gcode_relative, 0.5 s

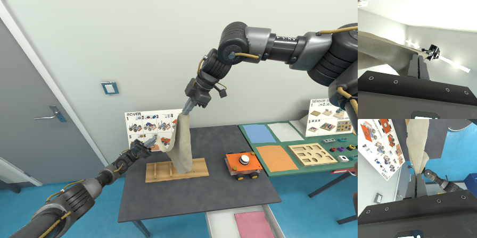R 565 -73 1289, 3 43 -90, -99 -12 -10, 2. L 598 74 1089, 17 -81 56, 1 57 82, 2. Base. Head -5 42. Camera 134 -7 1639, 74 -6 -67, -9 -100 0

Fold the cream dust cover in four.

T1 G91 G1 X0.0 Y0.0 Z0.0 A0.0 B0.0 C0.0 S5.5
T2 G91 G1 X0.0 Y0.0 Z0.0 A0.0 B0.0 C0.0 S0.0
